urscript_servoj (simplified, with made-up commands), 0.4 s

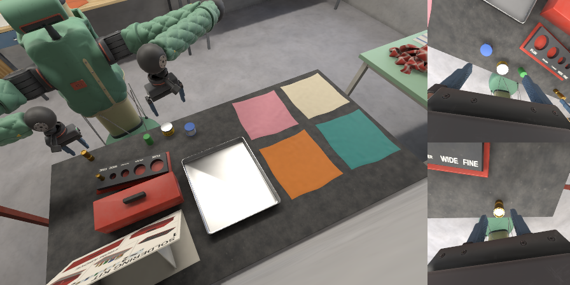R joints 110 52 -97 135 105 -87 82, 524 -158 97, 0 0 -100, 0 -100 0, 50. L joints 117 53 -96 112 110 -98 59, 678 248 229, 0 0 -100, 0 -100 0, 110. Torso joints 451. Base. Camera 1252 117 805, -48 25 -84, 57 82 -8
right: servoj([1.9230, 0.9152, -1.6937, 2.3635, 1.8247, -1.5260, 1.4300])
right: rq_move(139)
left: servoj([2.0375, 0.9267, -1.6727, 1.9510, 1.9267, -1.7163, 1.0362])
left: rq_move(0)
set_torso([0.451])
set_base([0.000, 0.000, 0.0000])

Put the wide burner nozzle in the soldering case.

right: servoj([1.9087, 0.9133, -1.7306, 2.3719, 1.7842, -1.4964, 1.4348])
left: servoj([2.0385, 0.9262, -1.6722, 1.9498, 1.9278, -1.7175, 1.0358])
set_torso([0.450])
